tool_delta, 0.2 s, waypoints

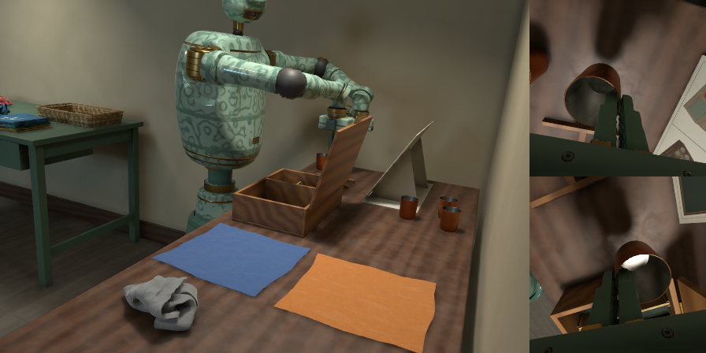R 268 347 1604, 0 100 -1, 84 -1 -55, 5. L 423 391 1916, 0 100 0, 90 -1 -43, 5. Base. Camera 516, 2 28 96, 100 -7 0

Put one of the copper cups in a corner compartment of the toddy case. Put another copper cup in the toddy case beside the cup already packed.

R483490500500500517500 L491497488500500500499
